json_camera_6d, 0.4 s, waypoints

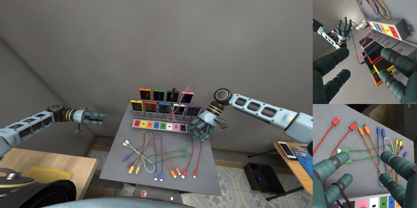R 192 156 507, -50 85 16, -81 -40 -43, 43, tips 19 -29 131, 19 30 131, -19 30 131, -19 -27 131. L -285 80 559, 98 15 15, -16 7 98, 43, tips 19 30 131, 19 -29 131, -19 -30 131, -19 30 131. Base. Camera 621, 0 -67 -75
{"right": {"position": [0.192, 0.156, 0.507], "rotation": [0.299, 0.349, -0.888, -0.810, -0.399, -0.430], "gripper": 0.043, "thumb": [0.019, -0.029, 0.131], "index": [0.019, 0.030, 0.131], "middle": [-0.019, 0.030, 0.131], "ring": [-0.019, -0.027, 0.131]}, "left": {"position": [-0.285, 0.080, 0.559], "rotation": [-0.136, 0.986, -0.096, -0.160, 0.074, 0.984], "gripper": 0.043, "thumb": [0.019, 0.030, 0.131], "index": [0.019, -0.029, 0.131], "middle": [-0.019, -0.030, 0.131], "ring": [-0.019, 0.030, 0.131]}, "base": [0.000, 0.000, 0.000]}

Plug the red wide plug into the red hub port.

{"right": {"position": [0.160, 0.267, 0.487], "rotation": [-0.032, -0.165, -0.986, -0.843, -0.526, 0.115], "gripper": 0.043, "thumb": [0.019, -0.030, 0.131], "index": [0.019, 0.030, 0.131], "middle": [-0.019, 0.030, 0.131], "ring": [-0.019, -0.032, 0.131]}, "left": {"position": [-0.284, 0.080, 0.558], "rotation": [-0.135, 0.986, -0.096, -0.160, 0.074, 0.984], "gripper": 0.043, "thumb": [0.019, 0.030, 0.131], "index": [0.019, -0.030, 0.131], "middle": [-0.019, -0.030, 0.131], "ring": [-0.019, 0.030, 0.132]}, "base": [0.000, 0.000, 0.000]}
